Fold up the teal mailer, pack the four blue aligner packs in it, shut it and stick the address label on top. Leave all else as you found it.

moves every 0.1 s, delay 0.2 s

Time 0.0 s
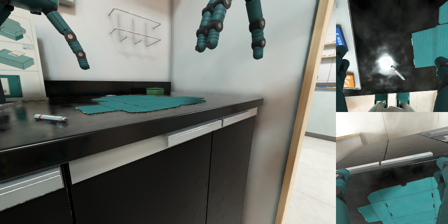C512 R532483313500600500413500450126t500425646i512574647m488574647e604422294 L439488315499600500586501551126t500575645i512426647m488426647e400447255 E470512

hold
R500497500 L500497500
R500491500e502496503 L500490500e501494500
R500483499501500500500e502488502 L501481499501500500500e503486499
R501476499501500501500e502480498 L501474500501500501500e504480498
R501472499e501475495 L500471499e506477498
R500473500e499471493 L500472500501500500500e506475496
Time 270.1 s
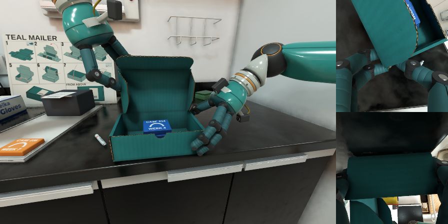C520 R514536321426566487518500402111t500433647i512560649m488564648e607498273 L475510326537592514465528410011t500513640i512482644m488487642e396472271 E497520

L502501501498492486500t500500501i500500501m500499501
L501501504495491485500t500499500m500499501
L501500505495491484500t500498500m500501501
L501500506496491484500t500495499i500504499m500503500
L500501505498490485500t500492497i500507498m500506498
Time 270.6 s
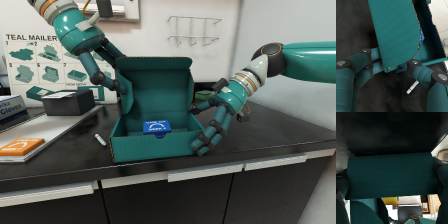C520 R514536321426566487517500402111t500433647i512560649m488564648e608498273 L476510325554582518486530406018t500518644i512482646m488483645e390478266 E497520

L500501504501488487500t500489496i500509497m500508497e487510485
L501501503504486488500i500508497
L501501503505486489500t500491497i500509497m500506498
L500501502505487491500i500508498m500505499
L501500501504492494500t500493497i500509497m500505499
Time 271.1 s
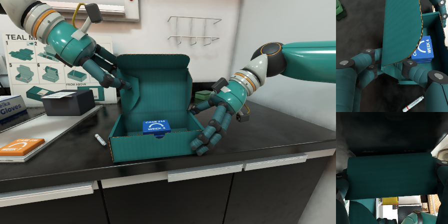C520 R514535321426566487517500402111t500433647i512560649m488564648e607498273 L477510328570564533517530406003t500509642i512488644m488491643e384485258 E497520

Lt500490496i500511496m500507498
Lt500488494i500512494m500509496
Lt500487494i500513494m500510496
Lt500484491i500516492m500513494
Lt500481489i500519491m500515493
Lt500480488i500520490m500516492
Lt500479488i500521490m500518492
Lm500517491
Lt500484492i500516493m500513494
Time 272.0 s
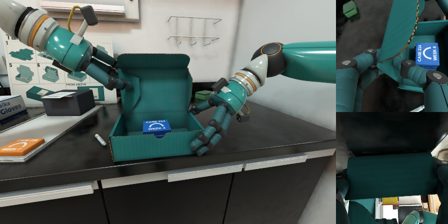C520 R514536321426566487517500401111t500433647i512560649m488564648e607498273 L477510329570557542528532409000t500508642i512490645m488493644e382487255 E497520

Lt500494498i500506498m500504498
Lt500501500i500499500m500499500
Lt500502500i500498500m500498500
Lt500503499i500497499m500497499
Lt500503500i500496500m500496500
Lt500503500i500497500m500497500
Li500498500
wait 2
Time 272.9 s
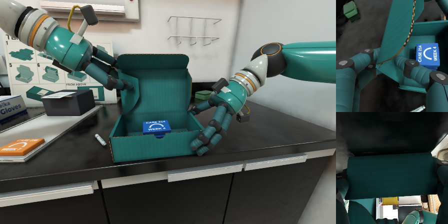C520 R514536321426566487517499401111t500433647i512560649m488564648e607498273 L477510329570557542528533410009t500513642i512485646m488488644e382487254 E497520

hold
hold
L499500500t500503501i500498500m500496501
L494500497500502503500t500507502i500497500m500494501
L491499494500505507500t500511503i500495501m500492502
